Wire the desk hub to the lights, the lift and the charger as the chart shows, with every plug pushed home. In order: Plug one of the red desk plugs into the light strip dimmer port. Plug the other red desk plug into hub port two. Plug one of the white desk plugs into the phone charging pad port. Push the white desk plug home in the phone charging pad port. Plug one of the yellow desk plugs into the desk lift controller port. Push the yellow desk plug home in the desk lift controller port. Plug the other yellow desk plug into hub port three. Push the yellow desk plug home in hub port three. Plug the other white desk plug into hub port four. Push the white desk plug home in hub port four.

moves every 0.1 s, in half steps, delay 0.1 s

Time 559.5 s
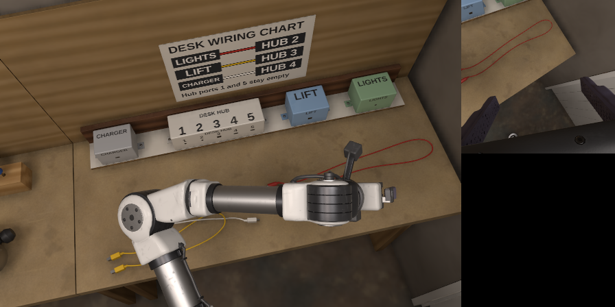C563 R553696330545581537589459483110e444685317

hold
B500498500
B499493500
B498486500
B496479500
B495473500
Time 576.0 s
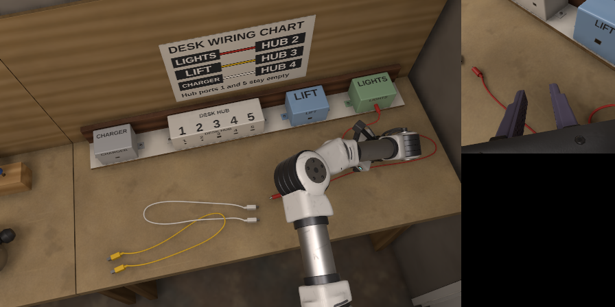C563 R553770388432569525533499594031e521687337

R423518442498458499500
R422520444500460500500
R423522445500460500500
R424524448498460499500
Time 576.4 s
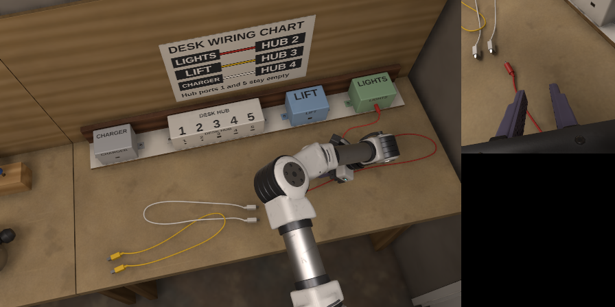C563 R537774376428569505506499600031e511689335

R428528453498460499500
R434530459497460501500
R451526472499464502500
R468520483500472500500
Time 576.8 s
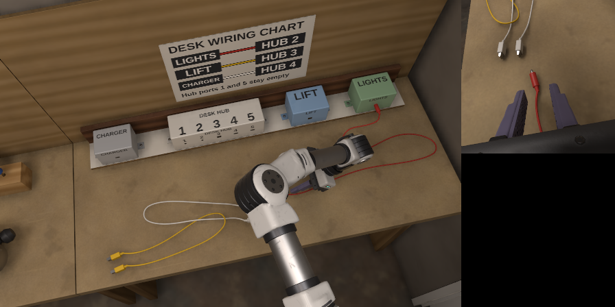C563 R523779367429569485479500598031e500692332

R485512493500484500500
hold
hold
R500500500
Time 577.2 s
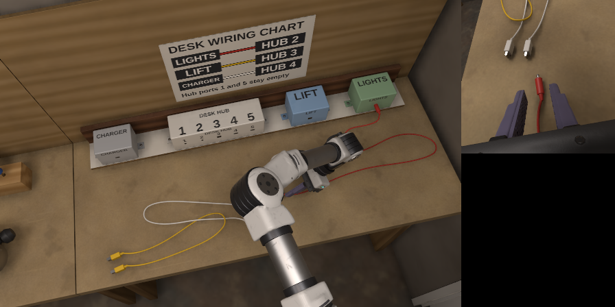C563 R521781366431569478469500595031e498695331

hold
R490508496
R475524491501504498500
R464536489
R469540493
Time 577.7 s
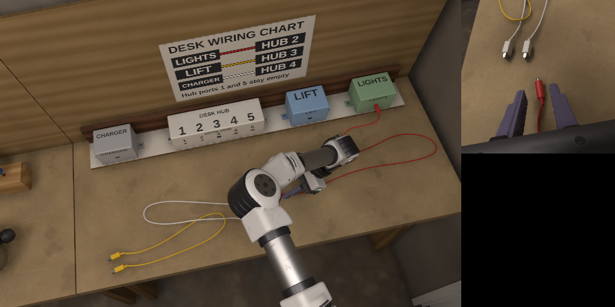C563 R517784365431569479471500596031e497695330

R482538496
R492534497
R497522498
hold
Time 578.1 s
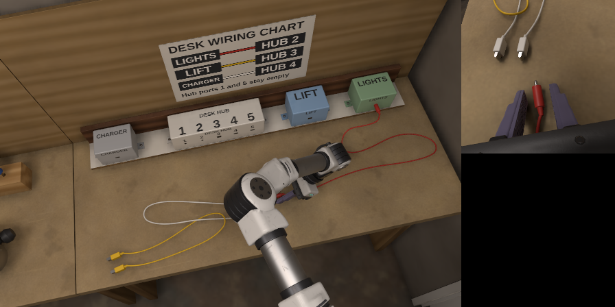C563 R514790364431569479471500596031e494699330

R500514500500500500469
hold
hold
hold
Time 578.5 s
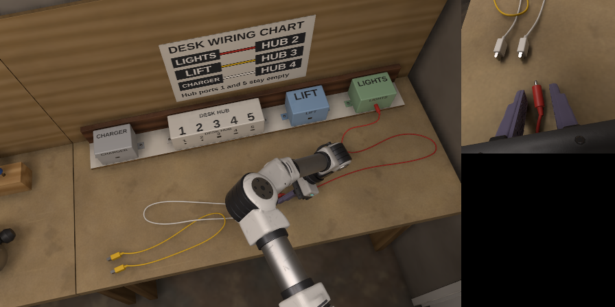C563 R514790364430568479471500596031e495699330

hold
R495514504502500497500
hold
hold
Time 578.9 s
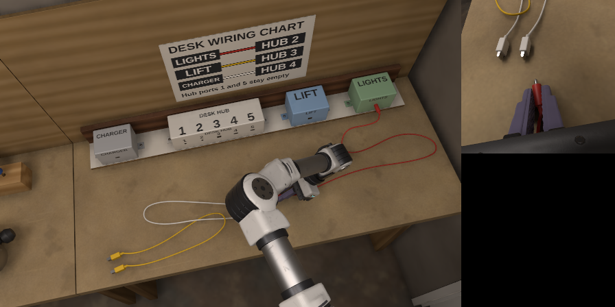C563 R514790364430569478471500596011e495699330

hold
hold
R498496503498510496500
R497480501495518492500
R493458500491528487500
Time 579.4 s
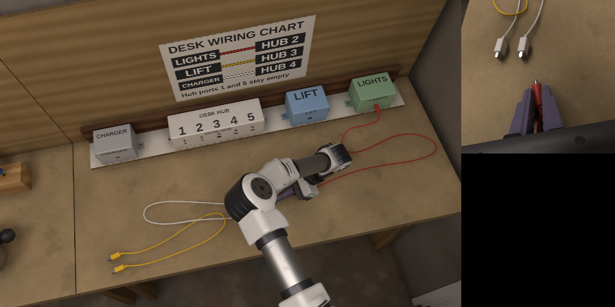C563 R514790364431570480475502597011e495699330

R486444503491532487500
R474444507492536486500
R464450513492538486500
R453454515494540487500
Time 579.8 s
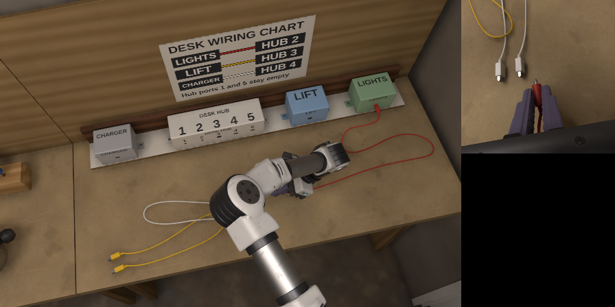C563 R511780365435575492497509600011e488689324

R446460518497540486500
R441470520499538487500e436476436
R439478523500538488500e432492432
R437484525504540490500
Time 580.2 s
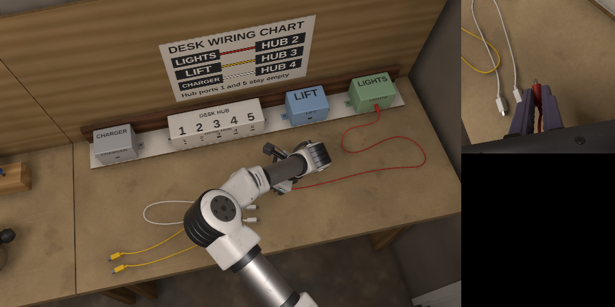C563 R500772369442581507525510596011e477680313

R436488526505540492500
R436492526507540493500e441508425
R437496529507540493500e441524425
R437502529509540494500
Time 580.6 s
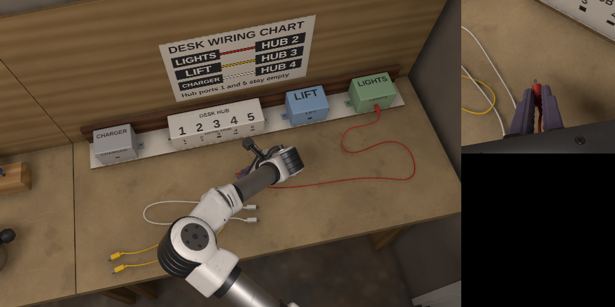C563 R488770374451584524551504586011e465679300

R438502532509540496500
R438504532512540500500
R439508533512540500500
R441512534512540503500
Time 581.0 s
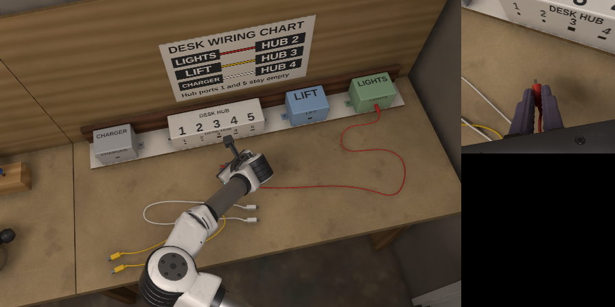C563 R475771381462583542573498569011e457682287

R443514538514540504500
R446516542515538507500
R450520542515538507500e489522484
R461522544514538508500e493524493
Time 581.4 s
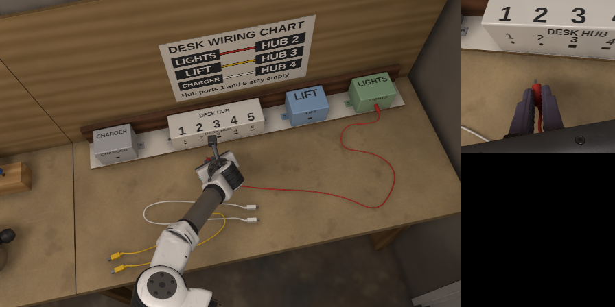C563 R464774389473577558588495547011e452686279

R468522544513536510500e496524500
R479520534511532512500
R487514525510526511500
R495506511506514506500
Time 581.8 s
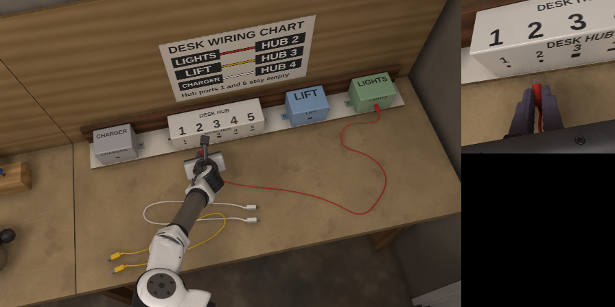C563 R459778397484570569597499524011e451691278

R500502504
hold
R500502500500500500500
hold
R503504511
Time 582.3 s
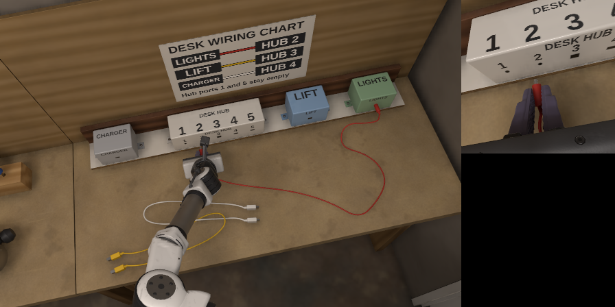C563 R459778398486569571598500520011e451693278

R505512529499500497500
R509516539
R505510534
R500502523
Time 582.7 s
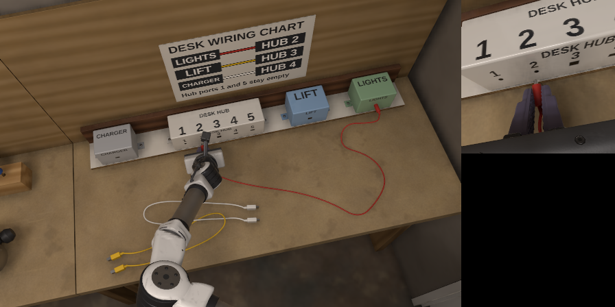C563 R460781403487569571598499519011e452694282

R497500517
R497500517
R498500515e508494517
R497500512
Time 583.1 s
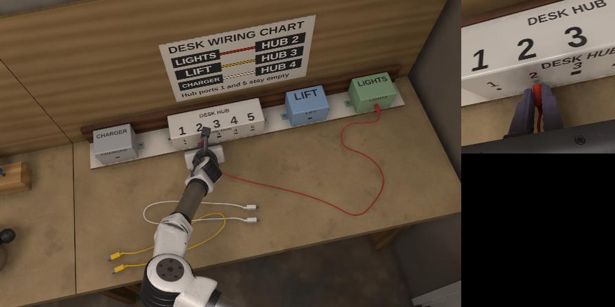C563 R459781406486569571598499520011e454695286

hold
R497500508
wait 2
R496500514
R496500518
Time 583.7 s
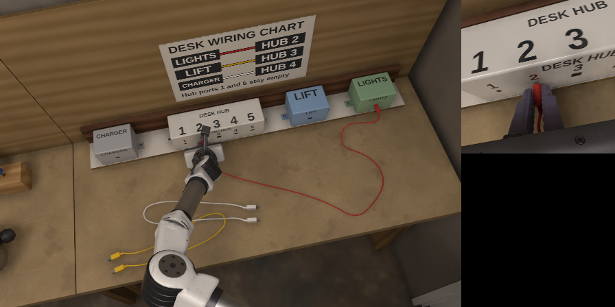C563 R459781407487570570598499520011e455694288

R494500520
R495500516
hold
hold
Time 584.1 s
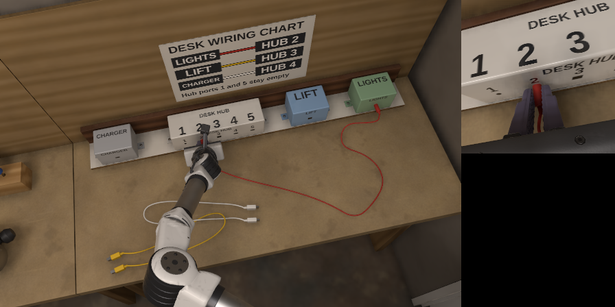C563 R459781408487570570598499520011e456693289

R497498508504500500519
R498498503
R499498502
R499498502502500501500
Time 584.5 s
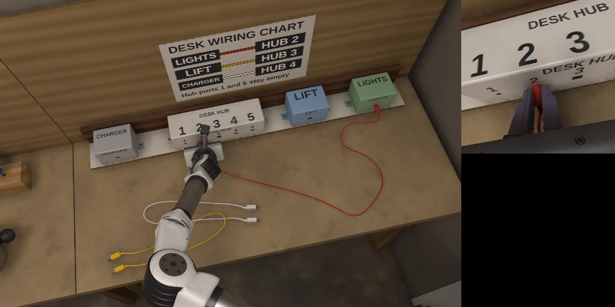C563 R459781408487569571598499519013e455694288

hold
hold
hold
hold
R502488489
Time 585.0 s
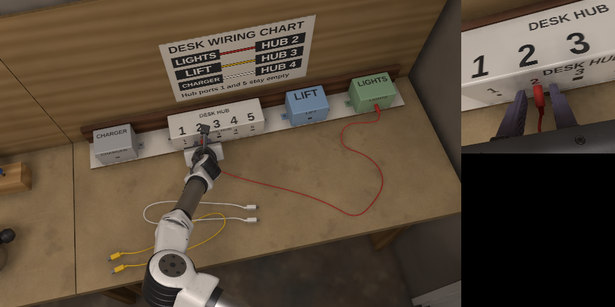C563 R459781408487569571598499519030e455695288

R504476482
R503472480494506506500
R504478486487514509500e517438511
R505478484483522513500e523432517
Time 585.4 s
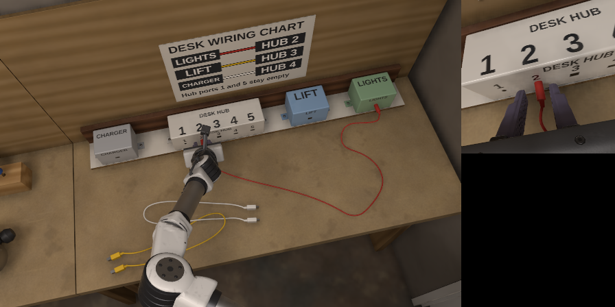C563 R459777405487570570599502517030e454691285

R507474478479526515500e517442503
R510472469476530516500e506462490
R513474464473532514500e493488474
R517480458475532510500e483506466
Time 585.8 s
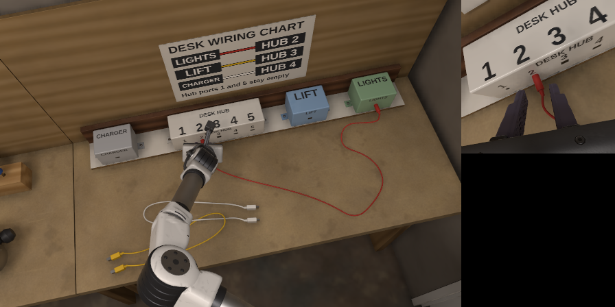C563 R461772400492579561599513497030e457680286

R519484458474534507500e486506473
R519488455475534506500e490502478
R519490458476536504500
R520496456476536501500
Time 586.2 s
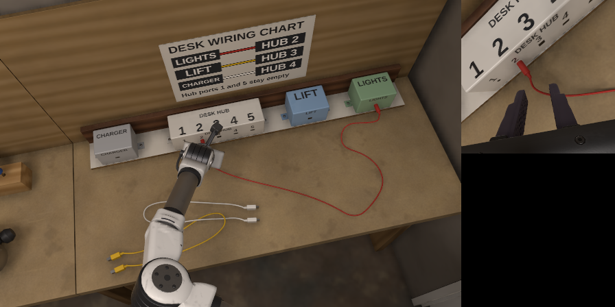C563 R464768391500588548595515472030e455680281

R520498456477536500500
R522500457479536496500
R522502457481536493500
R520504456484536488500
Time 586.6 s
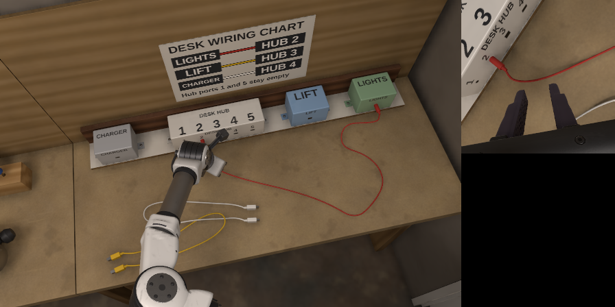C563 R469768383511594533585508448030e453682278

R523508455485538486500
R522510457489538484500
R524510458492538483500
R524514458494536480500
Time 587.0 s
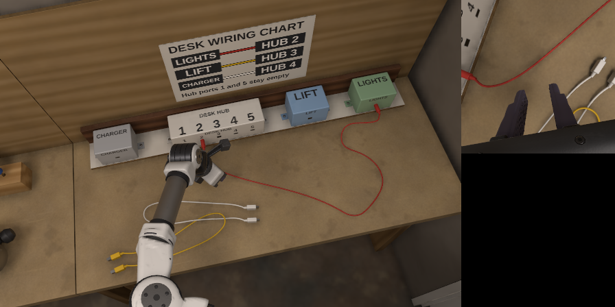C563 R473769374527594520569495427030e451688275

R525514459497536479500
R524516461501536479500
R526516462504536479500
R528520463508534476500
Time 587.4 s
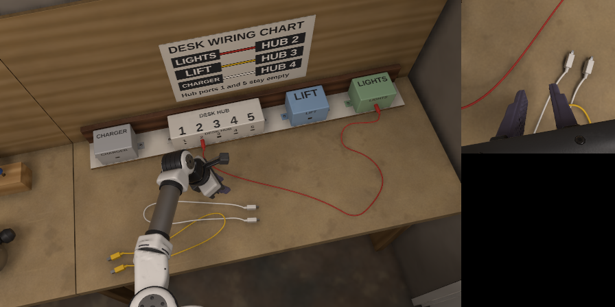C563 R478771366544589510547487413030e449697271

R527522465509534478500
R527524468512532477500
R528524470514532478500
R528528475517532477500
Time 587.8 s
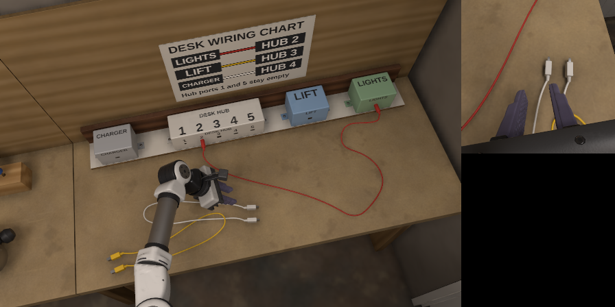C563 R483776359559580504523487404030e447708268

R528526482517530480500
R524524489516526482500
R516516493514520485500
R507508500510512492500
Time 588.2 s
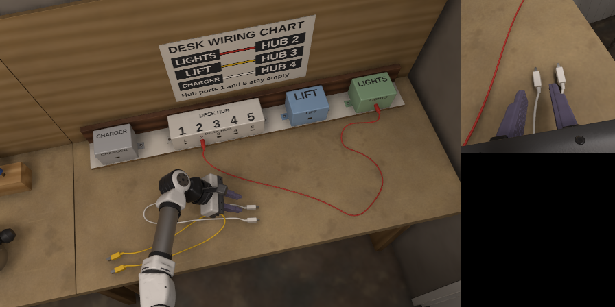C563 R488780355570571500503497400030e448719266

R503502499
R500500500
hold
hold
hold
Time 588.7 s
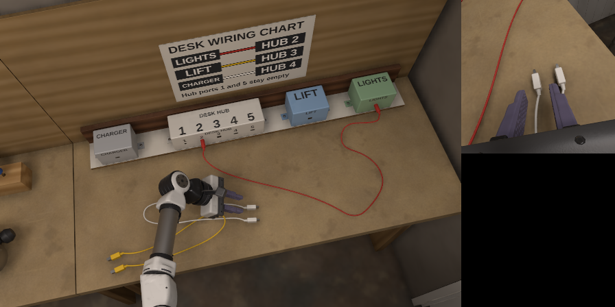C563 R489781355572570500499500400030e449721266

hold
Re505526496
Re511556493
Re519576493
Re523578493
